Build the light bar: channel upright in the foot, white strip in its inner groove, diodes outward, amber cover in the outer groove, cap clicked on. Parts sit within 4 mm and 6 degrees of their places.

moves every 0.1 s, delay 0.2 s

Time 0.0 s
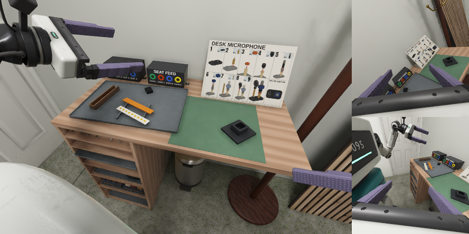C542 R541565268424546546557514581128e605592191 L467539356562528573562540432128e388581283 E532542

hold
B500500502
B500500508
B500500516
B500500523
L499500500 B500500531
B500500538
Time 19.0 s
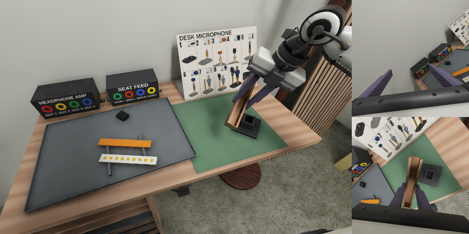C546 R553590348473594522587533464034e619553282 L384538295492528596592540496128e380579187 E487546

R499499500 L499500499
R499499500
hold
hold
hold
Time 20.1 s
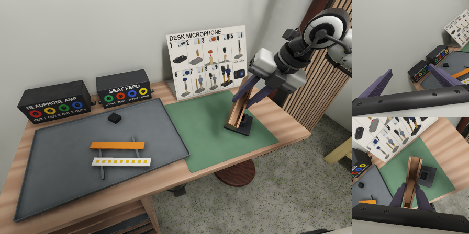C546 R553590349470591528589537474034e622553279 L384538295492528596592540496128e380579187 E487546

R504498504514489501500
R504497504514489501500
R504498505513488502500
R504498505513488502500
R504498504514489502500
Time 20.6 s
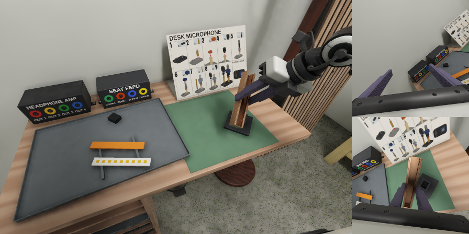C546 R555589352460581542590542504034e630546266 L384538295492528596592540496128e380579187 E487546

R503498503514489502500
R503497504513489502500
R503497504513488502500
R503498503514488502500
R504497503514489501500
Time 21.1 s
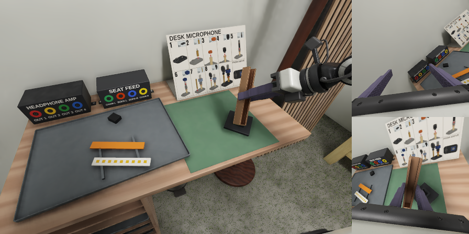C546 R557588354446567551584541535034e634536257 L384538295492528596592540496128e380579187 E487546

R504497503514489501500
R504497503514488501500
R504497504514488501500
R503498503514488502500
R503498502514489502500
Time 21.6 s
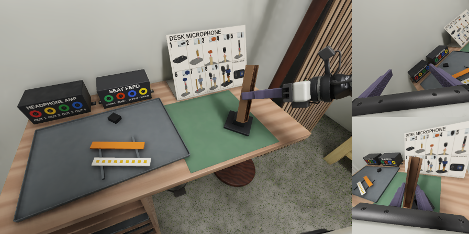C546 R559587356433551554573530562034e635533253 L384538295492528596592540496128e380579187 E487546

R503497501514489501500
R503497501514488501500
R503497501514488502500
R503497501514488502500
R503498501513489501500
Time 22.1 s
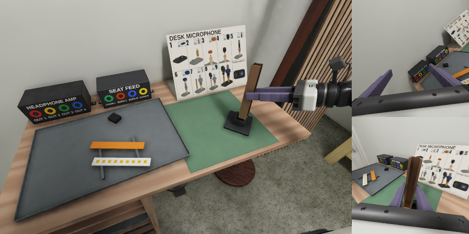C546 R561586357420535549556513582034e635537255 L384538295492528596592540496128e380579187 E487546

R502502501510492501500
R501507500507495501500
R500508500
R500507500
hold
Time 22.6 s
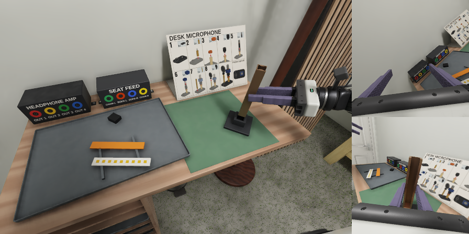C546 R562588357413525543544500590034e633542260 L384538295492528596592540496128e380579187 E487546

R500501500
hold
hold
R500501500500499500500
R500503500
R500505500
